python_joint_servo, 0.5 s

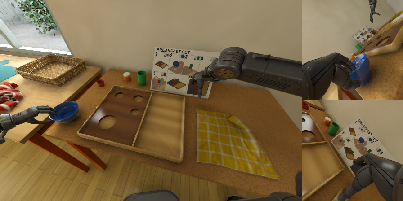R joints 114 66 -107 120 70 -69 58, 508 -254 175, 0 0 -100, 100 0 0, 81, tips 13 -10 103, 18 89 104, 3 90 105, -11 90 102, -24 88 86. L joints 36 81 -52 73 164 -56 -98, 499 447 61, 35 -41 -85, -55 64 -53, 30, tips 13 -18 105, 18 -61 105, 3 -61 105, -10 -61 102, -23 -64 92. Torso joints 613. Base. Camera 133 -7 505, 70 -7 -71, -10 -99 0
right.servo_j([1.995, 1.160, -1.863, 2.097, 1.227, -1.196, 1.016])
right.gripper.move(0.081)
right.move_thumb(0.013, -0.010, 0.103)
right.move_index(0.018, 0.089, 0.104)
right.move_middle(0.003, 0.090, 0.105)
right.move_ring(-0.011, 0.090, 0.102)
right.move_little(-0.024, 0.088, 0.086)
left.servo_j([0.621, 1.420, -0.908, 1.280, 2.865, -0.980, -1.703])
left.gripper.move(0.030)
left.move_thumb(0.013, -0.018, 0.105)
left.move_index(0.018, -0.061, 0.105)
left.move_middle(0.003, -0.061, 0.105)
left.move_ring(-0.010, -0.061, 0.102)
left.move_little(-0.023, -0.064, 0.092)
torso.move(0.613)
base.move(0.000, 0.000, 0.000)

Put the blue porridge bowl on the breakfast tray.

left.servo_j([0.522, 1.356, -0.787, 1.259, 2.799, -0.965, -1.691])
left.gripper.move(0.015)
left.move_thumb(0.013, -0.025, 0.105)
left.move_index(0.018, -0.052, 0.105)
left.move_middle(0.003, -0.051, 0.105)
left.move_ring(-0.010, -0.051, 0.102)
left.move_little(-0.023, -0.055, 0.092)
